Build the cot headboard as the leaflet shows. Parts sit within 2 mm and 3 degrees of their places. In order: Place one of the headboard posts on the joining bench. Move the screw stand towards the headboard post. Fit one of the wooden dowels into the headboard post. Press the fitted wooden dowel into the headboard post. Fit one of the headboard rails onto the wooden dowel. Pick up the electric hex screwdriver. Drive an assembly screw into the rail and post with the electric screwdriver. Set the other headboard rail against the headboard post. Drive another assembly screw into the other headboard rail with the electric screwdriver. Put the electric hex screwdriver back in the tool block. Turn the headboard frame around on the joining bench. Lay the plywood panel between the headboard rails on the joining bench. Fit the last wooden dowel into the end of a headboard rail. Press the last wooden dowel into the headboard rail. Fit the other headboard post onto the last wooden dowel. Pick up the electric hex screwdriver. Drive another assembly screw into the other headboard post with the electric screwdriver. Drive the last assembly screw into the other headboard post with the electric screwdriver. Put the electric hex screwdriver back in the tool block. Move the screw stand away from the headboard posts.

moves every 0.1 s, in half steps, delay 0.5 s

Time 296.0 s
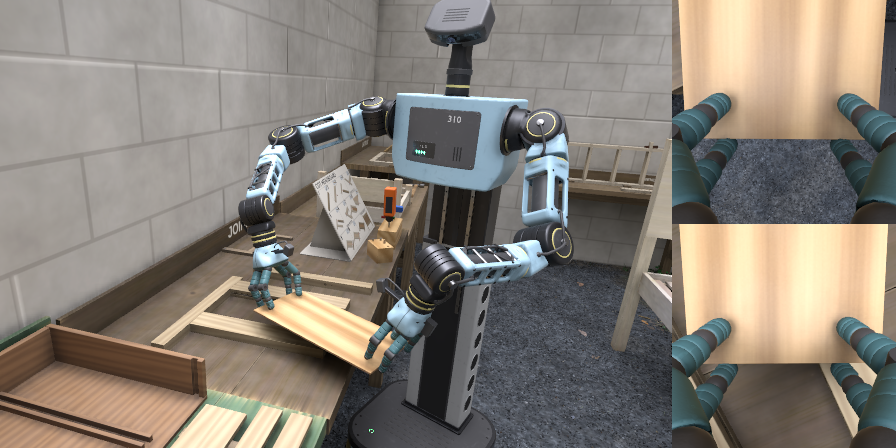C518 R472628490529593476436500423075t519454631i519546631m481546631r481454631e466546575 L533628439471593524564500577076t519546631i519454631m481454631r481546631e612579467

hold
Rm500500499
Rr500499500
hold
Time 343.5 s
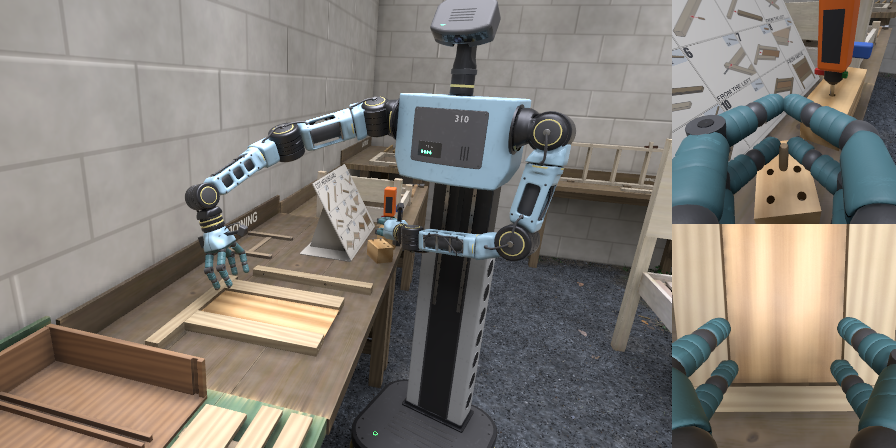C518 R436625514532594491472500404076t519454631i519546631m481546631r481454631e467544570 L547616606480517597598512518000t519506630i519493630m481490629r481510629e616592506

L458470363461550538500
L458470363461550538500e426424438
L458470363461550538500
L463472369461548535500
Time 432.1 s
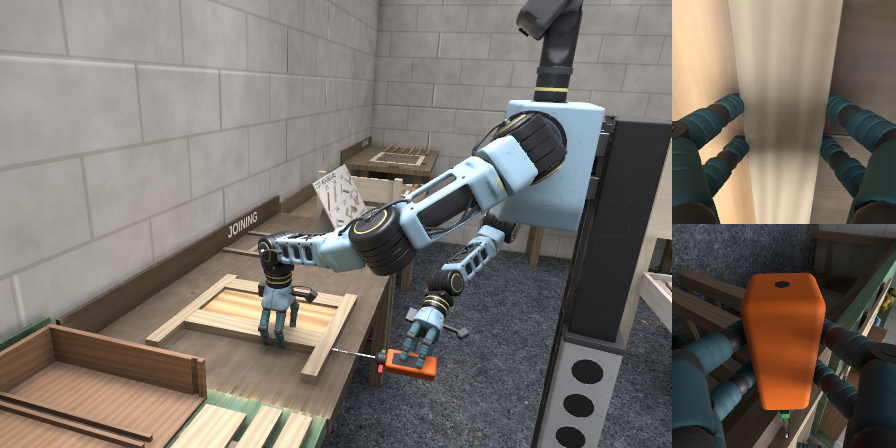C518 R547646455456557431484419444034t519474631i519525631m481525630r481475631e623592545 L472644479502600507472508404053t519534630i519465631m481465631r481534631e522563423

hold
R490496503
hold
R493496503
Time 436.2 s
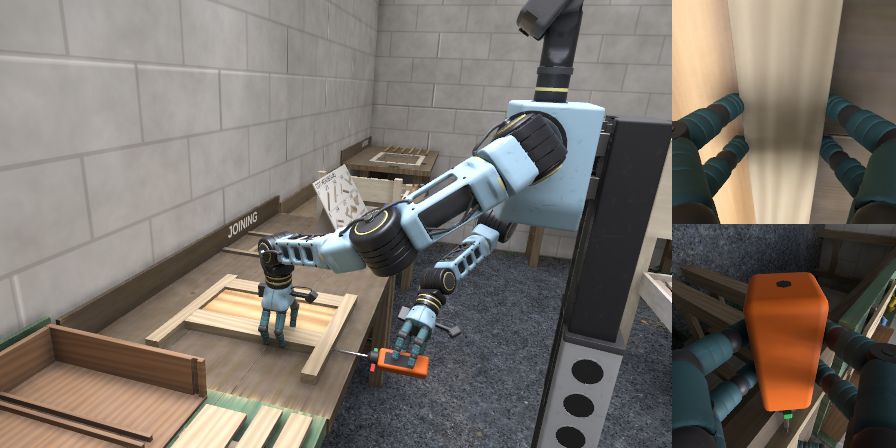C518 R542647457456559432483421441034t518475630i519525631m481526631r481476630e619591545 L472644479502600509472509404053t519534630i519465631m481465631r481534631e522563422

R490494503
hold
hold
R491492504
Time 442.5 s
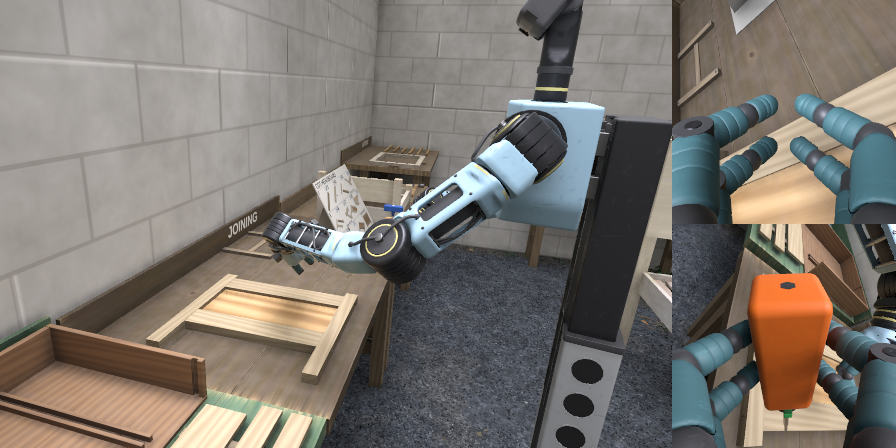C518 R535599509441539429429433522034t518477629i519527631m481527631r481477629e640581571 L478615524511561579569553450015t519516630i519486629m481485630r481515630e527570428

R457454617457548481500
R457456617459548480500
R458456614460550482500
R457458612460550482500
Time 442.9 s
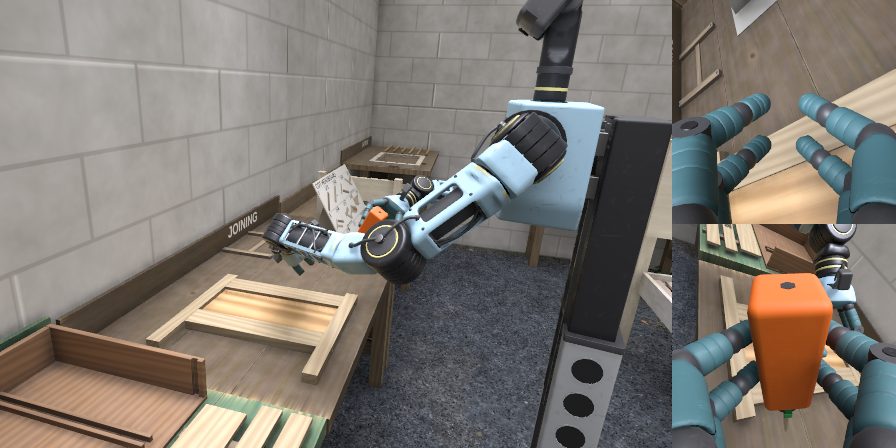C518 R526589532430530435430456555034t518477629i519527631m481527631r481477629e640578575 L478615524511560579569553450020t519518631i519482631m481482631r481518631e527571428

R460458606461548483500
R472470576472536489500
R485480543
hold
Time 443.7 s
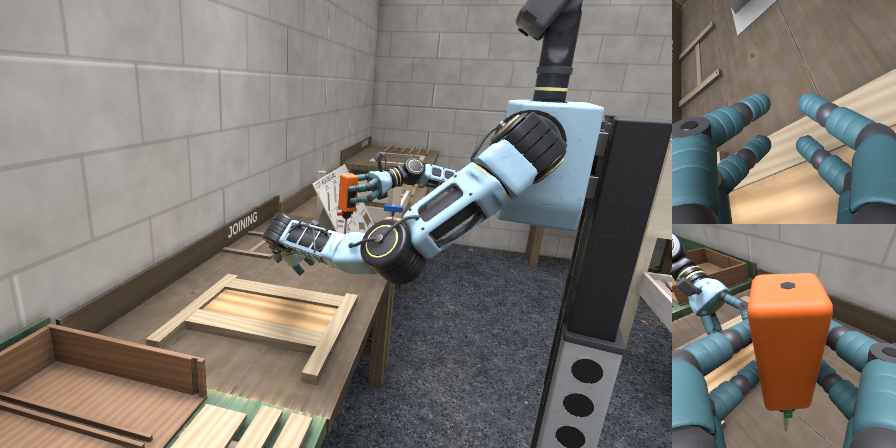C518 R513577565411524462460498592034t518477629i519527631m481528631r481477629e638575580 L478615524510560579569553450020t519518631i519482631m481482631r481518631e527571428

hold
R501498497
hold
hold
L503498496
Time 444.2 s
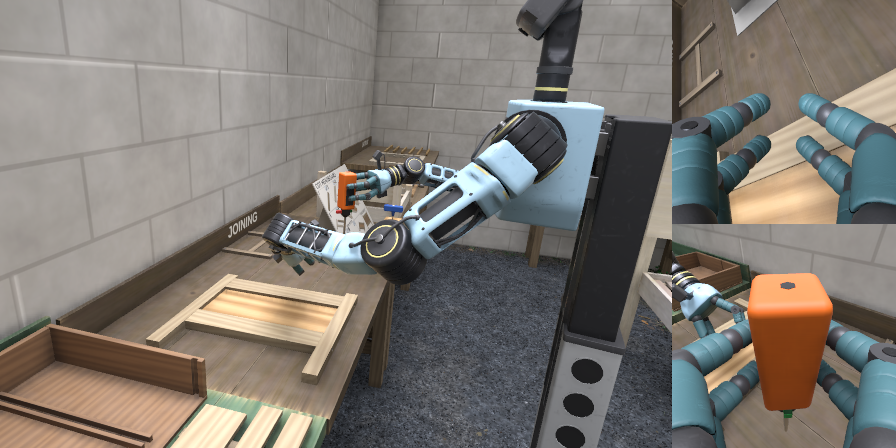C518 R512577566410524464463499593034t518477629i519527631m481528631r481477629e638574580 L478615524511560579569553450020t519518631i519482631m481482631r481518631e527571427

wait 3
B501497498
B503487493
B505473486
B507461480
B509452475
B509447473
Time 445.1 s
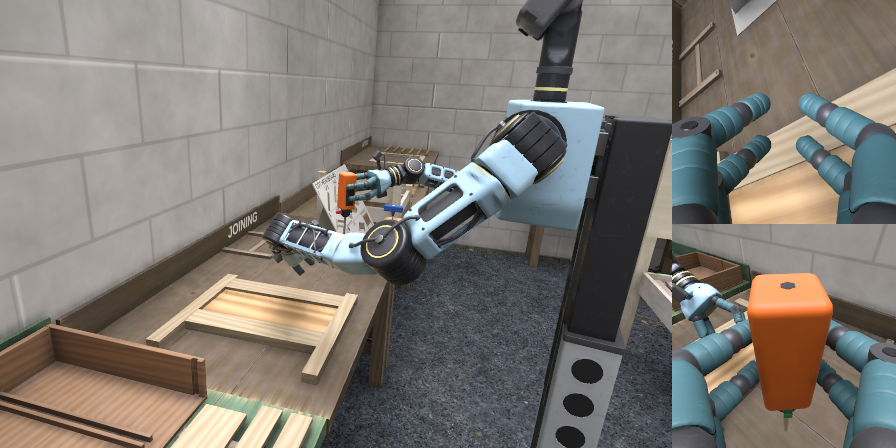C518 R512577566410524464462499593034t518477629i519527631m481528631r481477629e638574580 L478615524510560579569553450020t519518631i519482631m481482631r481518631e527571427

B509446473
B509451474
B508459478
B506470484
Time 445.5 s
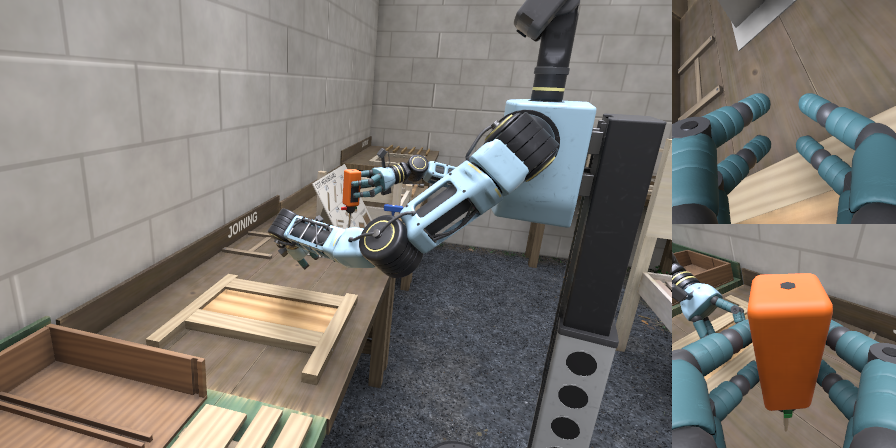C518 R518577579409524467466499594034t518477629i519527631m481528631r481477629e645574589 L483615538514560579567553448020t519518631i519482631m481482631r481518631e528571441

B503483491
hold
hold
hold
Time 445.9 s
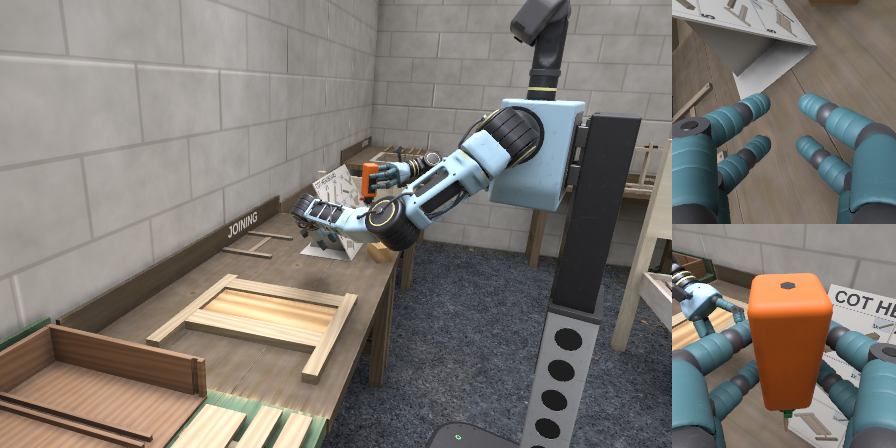C518 R535577611406523475474499597034t518477629i519527631m481528631r481477629e661574609 L496615573520560577562553442020t519518631i519482631m481482631r481518631e533571471

hold
hold
hold
hold
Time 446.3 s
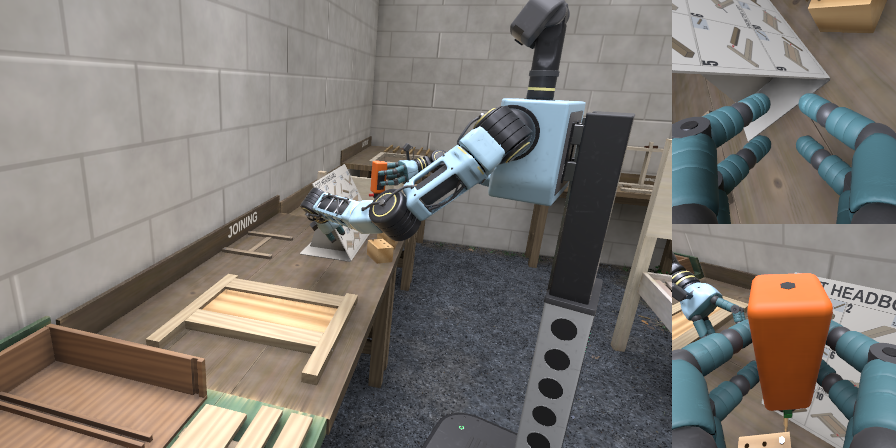C518 R542577623405523478477499597034t518477629i519527631m481528631r481477629e668574617 L502615586522561576560553440020t519518631i519482631m481482631r481518631e535571482

hold
hold
hold
hold
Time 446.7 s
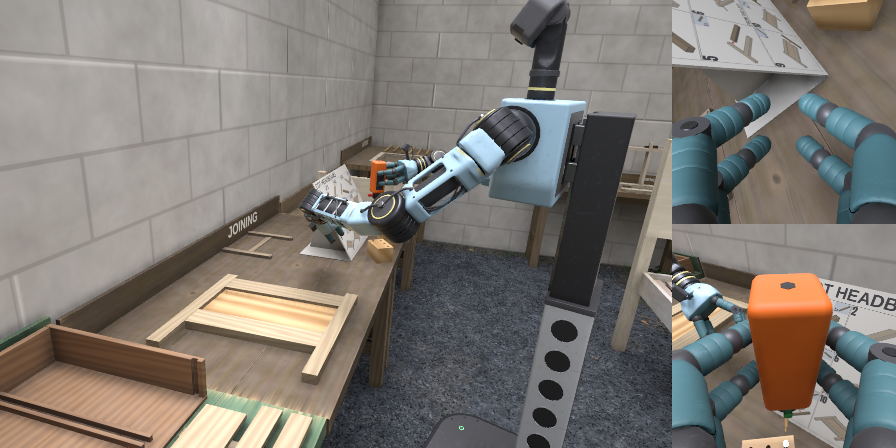C518 R541577621405524478477499597034t518477629i519527631m481528631r481477629e667574616 L501615585522560577560553441020t519518631i519482631m481482631r481518631e535571482

hold
R502518496 L502518464510490483500
R502538496 L503530437520478469500
R502552496 L513506452533466463500
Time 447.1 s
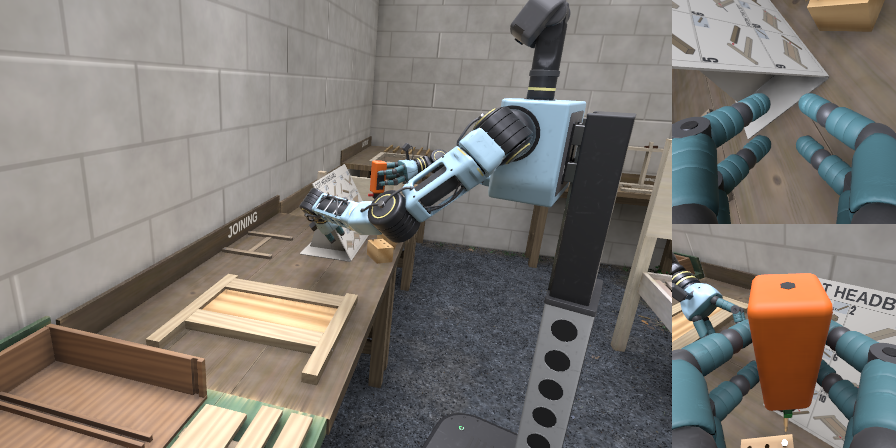C518 R541577621405524478477499597034t518477629i519527631m481528631r481477629e667574616 L501615585522560577560553441020t519518631i519482631m481482631r481518631e535571482

R502552496 L527466493538460467500
R502538496 L543434538541456472500
L558424567539454475500
R503508501 L581440578538450474500
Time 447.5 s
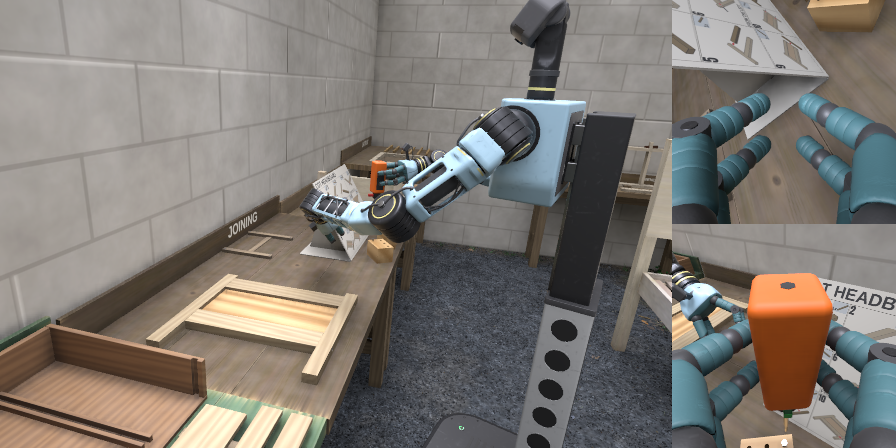C518 R541577622405524478477499597034t518477629i519527631m481528631r481477629e667575616 L501615584523559577562553442020t519518631i519482631m481482631r481518631e536571481

L602466578536448468500
L617496567535448463500
L625518557533450460500
L627534551530452460500e607536528
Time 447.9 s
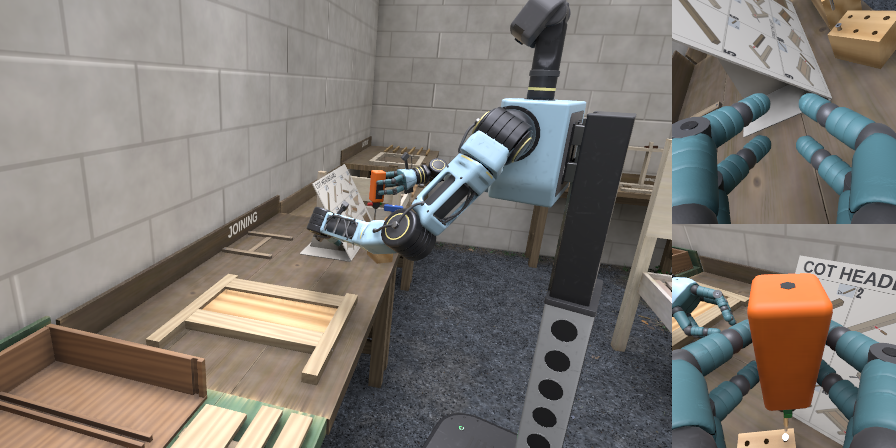C518 R541586621405524478477499597034t518477629i519527631m481528631r481477629e667577613 L504613581515540591581548466020t519518631i519482631m481482631r481518631e543579472

L627548546526454460500e563518527
L620556543524458461500e542508539
L606562544521462466500e535504558
L569558550516472474500e517496578
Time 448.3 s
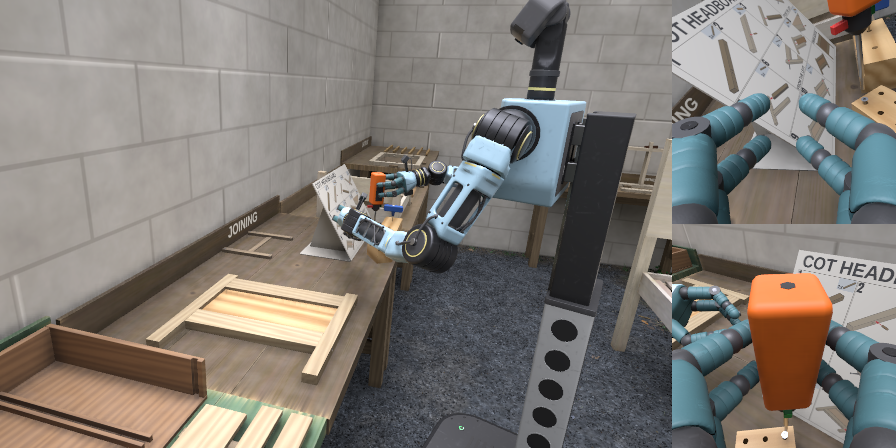C518 R541587622405524478477499597034t518477629i519527631m481528631r481477629e667578612 L518607594493521598593537498020t519518631i519482631m481482631r481518631e556586472

L531552556
L505534543505492494500
L497518524
hold
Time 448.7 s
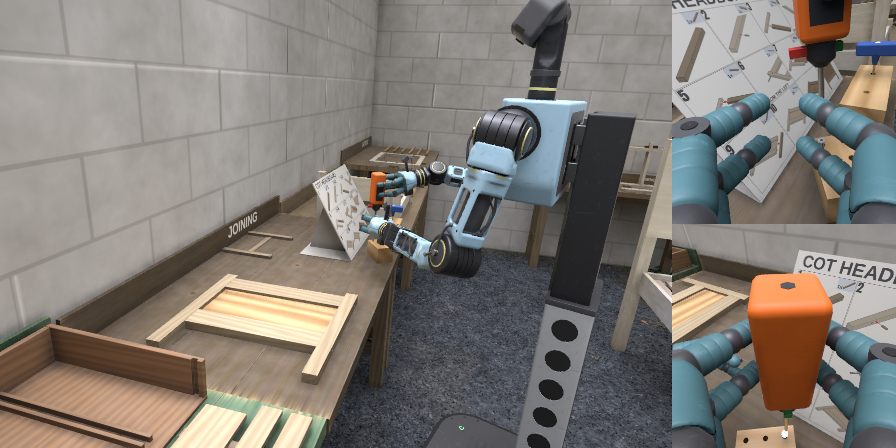C518 R541587622405524478477499597034t518477629i519527631m481528631r481477629e667577612 L539615603469509595595510530020t519518631i519482631m481482631r481518631e571591479

hold
hold
hold
hold
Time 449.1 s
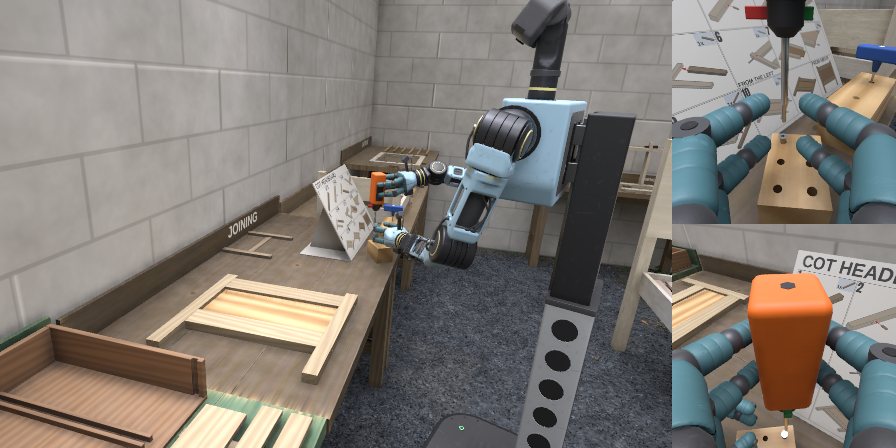C518 R541587622405524478477499597034t518477629i519527631m481528631r481477629e667577612 L545623612460507592592500540020t519518631i519482631m481482631r481518631e571589491

hold
R498496494 L498498497
hold
hold
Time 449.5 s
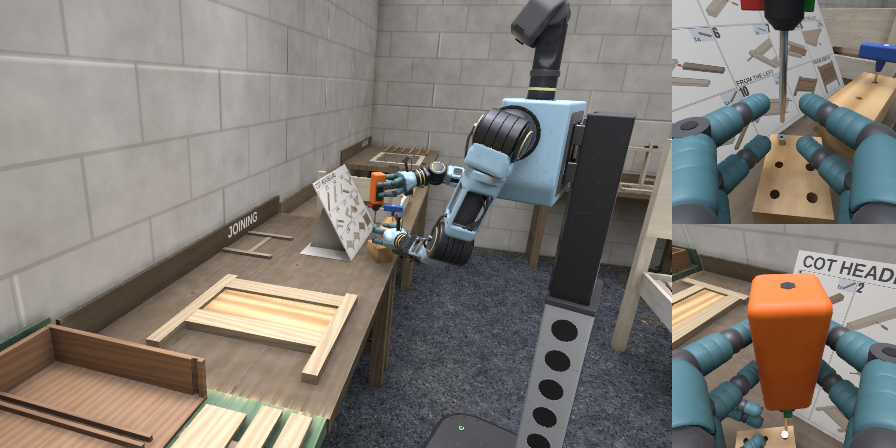C518 R541587622405524478477499597034t518477629i519527631m481528631r481477629e667577612 L545623612460507591592500540020t519518631i519482631m481482631r481518631e571589491

hold
hold
R501508497501500497500
R502518496
R502524496
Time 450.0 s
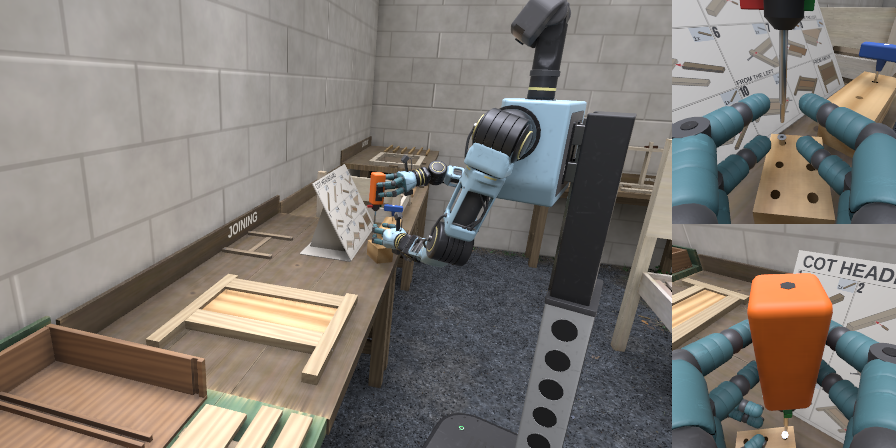C518 R541587621405524478477499597034t518477629i519527631m481528631r481477629e667578612 L545623612460507592592500540020t519518631i519482631m481482631r481518631e570589491

R502522496
R501516497
R501512497
R501508497
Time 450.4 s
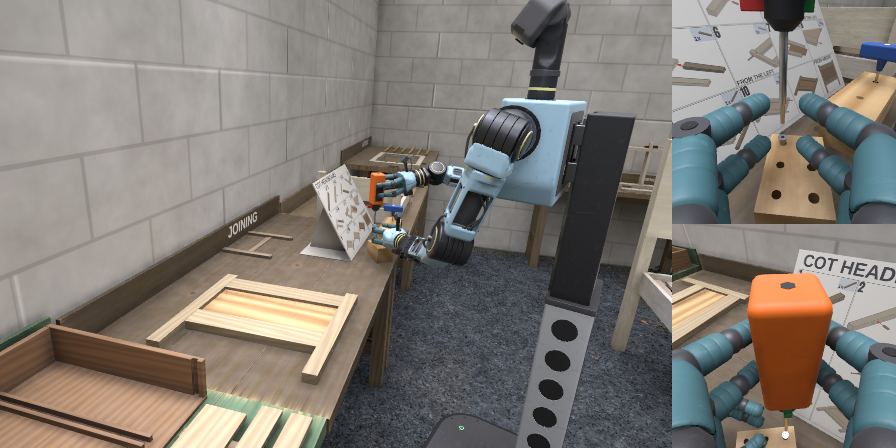C518 R541588621406524478477499597034t518477629i519527631m481528631r481477629e667578612 L545623612460507592592500540020t519518631i519482631m481482631r481518631e570589491

R499506496
hold
R502500496
hold
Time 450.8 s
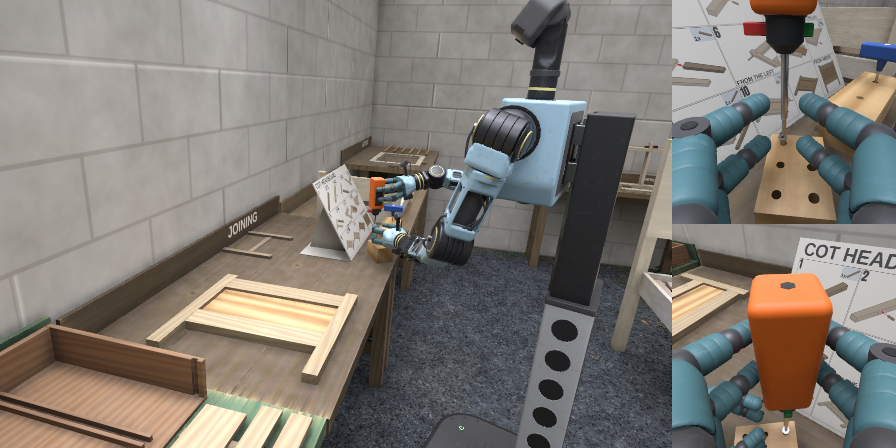C518 R541592621406525478477500597034t518477629i519527631m481528631r481477629e666579611 L544623612460507591592500540020t519518631i519482631m481482631r481518631e570589491

R503500498
R502500499
hold
L501500497
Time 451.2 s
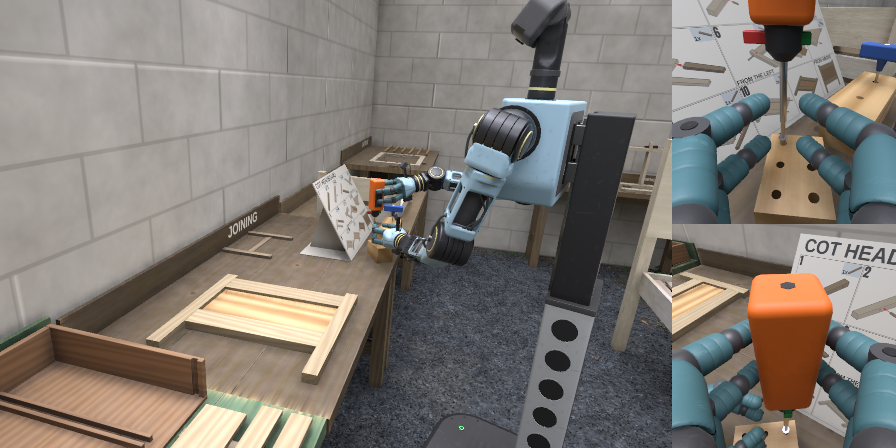C518 R541593621406525478477500597034t518477629i519527631m481528631r481477629e666579611 L544623612460507591592500540020t519518631i519482631m481482631r481518631e570589491

hold
R501492497
R501484497
R499474496
R501466497
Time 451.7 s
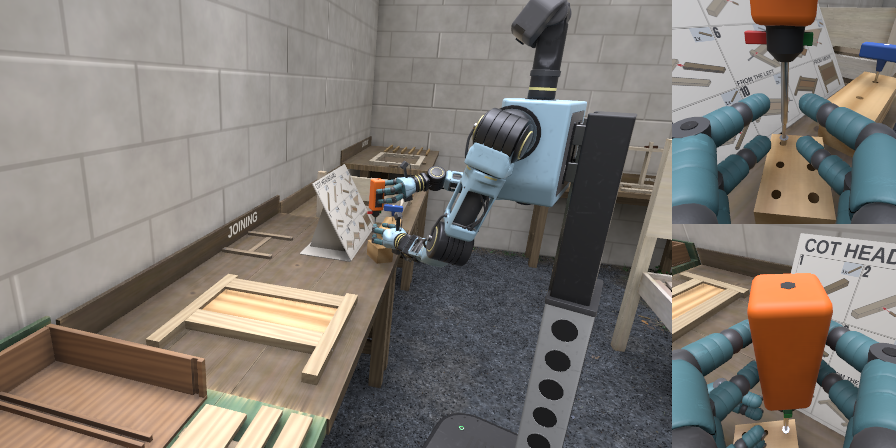C518 R541593621406525478477499597034t518477629i519527631m481528631r481477629e666579611 L545623612460507591592500540020t519518631i519482631m481482631r481518631e570589491

R502460496
R502456496
R501454497
R501454497
R501466497
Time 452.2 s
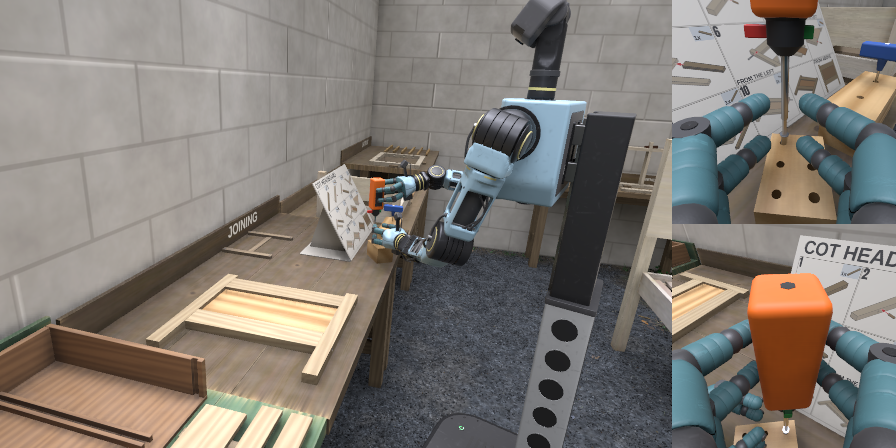C518 R541591621406525478477500597034t518477629i519527631m481528631r481477629e666578611 L544623612460507591592500540020t519518631i519482631m481482631r481518631e570589491

hold
hold
hold
hold
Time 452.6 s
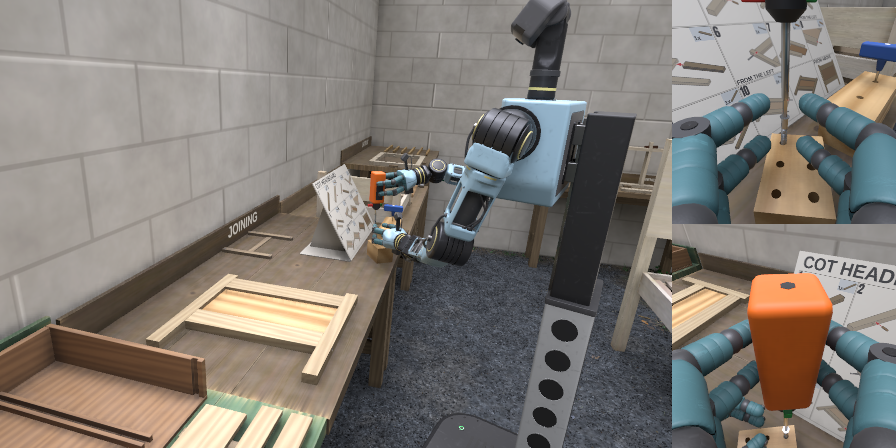C518 R541584621406525478477500597034t518477629i519527631m481528631r481477629e667576614 L545623612460507591592500540020t519518631i519482631m481482631r481518631e570589491

L495498513
L488498528
L486496539
L484498540
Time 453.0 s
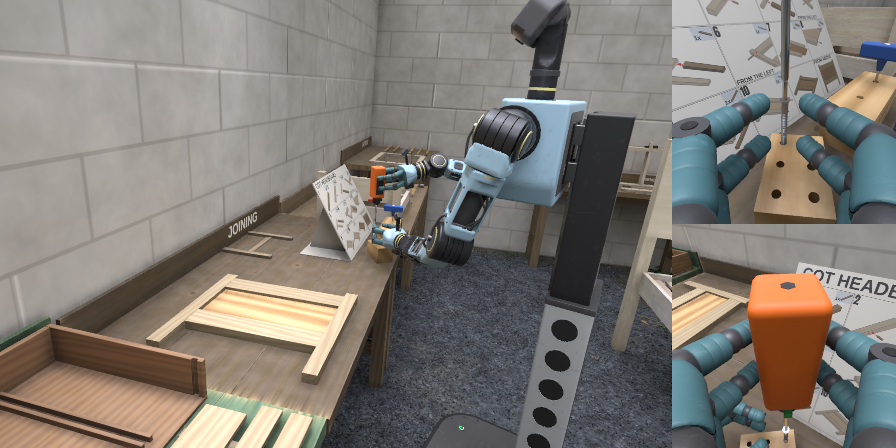C518 R541581621406525478477500597034t518477629i519527631m481528631r481477629e667575615 L545623612460507592592500540020t519518631i519482631m481482631r481518631e570589491

L487498534
L487496524
L492496513
hold
